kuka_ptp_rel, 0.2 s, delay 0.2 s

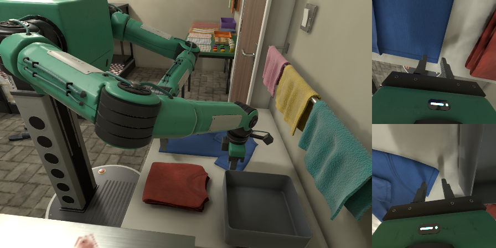R joints 84 33 -107 81 -90 68 -132, 659 -200 31, -1 4 -100, -1 -100 -4, 40. L joints 72 1 -98 98 71 -89 100, 410 -118 35, 0 7 -100, 0 -100 -7, 36. Torso joints 629. Base. Camera 547 -779 571, -7 83 -55, 99 10 3

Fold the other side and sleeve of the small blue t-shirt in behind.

R: PTP_REL {A1 -0.48, A2 -0.37, A3 -0.05, A4 -0.66, A5 -0.15, A6 -0.36, A7 -0.20}
L: PTP_REL {A1 -0.58, A2 -0.18, A3 -0.46, A4 -0.46, A5 -0.61, A6 0.43, A7 -0.05}
